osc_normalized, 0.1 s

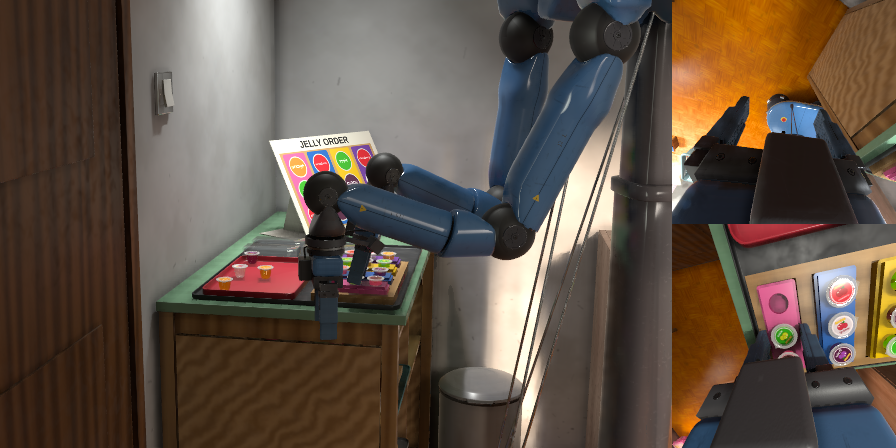R 452 -100 58, 23 -7 -97, -27 -96 0, 45. L 546 224 57, 0 0 -100, 0 -100 0, 94. Base. Camera 680 1712 524, -10 -98 -19, -99 10 1

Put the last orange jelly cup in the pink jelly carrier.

[0.012, -0.014, 0.050, 0.000, 0.000, 0.000, 0.04, 0.000, 0.000, 0.000, 0.000, 0.000, 0.000, -1.00, 0.000, 0.000, 0.000]
